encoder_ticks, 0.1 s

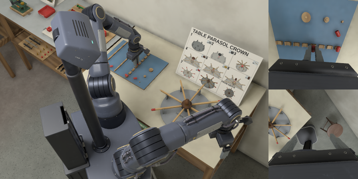R joints 1 8 6 100 -21 75 19, 404 -260 332, 0 0 -100, -15 -99 0, 110. L joints 69 36 28 102 -49 40 -69, 329 508 50, 0 0 -100, -85 -53 0, 12. Torso joints 589. Base. Camera 3 -648 1364, 15 59 -80, 94 -34 -8
2062,2136,2114,3183,1805,2904,2267,110,2833,2457,2363,3211,1488,2501,1263,12,589,0,0,2048

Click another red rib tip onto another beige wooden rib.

2062,2136,2114,3182,1806,2904,2267,110,2806,2387,2388,3271,1514,2524,1281,0,589,0,0,2048
